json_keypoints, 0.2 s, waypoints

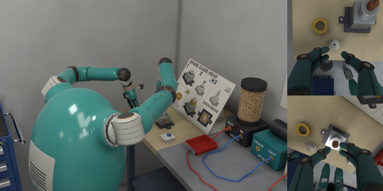R 562 65 978, 0 1 -100, 24 -97 -1, 22, tips 0 -20 145, 12 19 146, -12 19 146. L 470 179 936, 30 -10 -95, -31 -95 0, 30, tips 0 24 145, 12 -23 147, -12 -24 147. Base. Camera -679 -1024 1868, 63 63 -45, 71 -70 1
{"right": {"points": [561.7, 63.3, 1098.0, 557.0, 85.3, 978.2, 567.1, 44.1, 977.8], "thumb": [0.0, -20.5, 145.4], "index": [11.5, 19.0, 146.4], "middle": [-11.5, 19.0, 146.4]}, "left": {"points": [434.3, 190.7, 1050.0, 462.1, 155.3, 936.0, 477.6, 203.2, 936.0], "thumb": [0.0, 24.1, 145.2], "index": [11.5, -23.1, 146.6], "middle": [-11.5, -23.6, 146.7]}, "base": [0.0, 0.0, 0.000]}

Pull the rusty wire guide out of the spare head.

{"right": {"points": [560.7, 63.5, 1092.0, 555.9, 85.9, 972.2, 566.2, 43.9, 971.8], "thumb": [0.0, -20.7, 145.5], "index": [11.5, 19.8, 146.5], "middle": [-11.5, 19.8, 146.5]}, "left": {"points": [434.5, 190.4, 1049.7, 462.2, 154.8, 935.7, 477.8, 203.0, 935.7], "thumb": [0.0, 23.6, 144.9], "index": [11.5, -22.9, 146.2], "middle": [-11.5, -24.0, 145.9]}, "base": [-0.2, -0.1, 0.000]}
